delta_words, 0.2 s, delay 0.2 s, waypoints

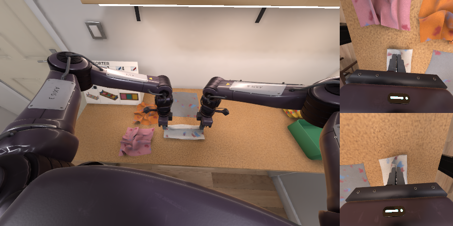R 186 590 322, -1 99 -12, -6 -12 -99, 2. L -33 594 327, -1 99 -13, 6 13 99, 2. Base. Camera 667, 0 81 59, 100 0 0

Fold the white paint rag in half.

R left 1 up 15 near 18 tipaway 1 open 2 L left 1 up 15 near 18 tipaway 2 open 3 B500501500
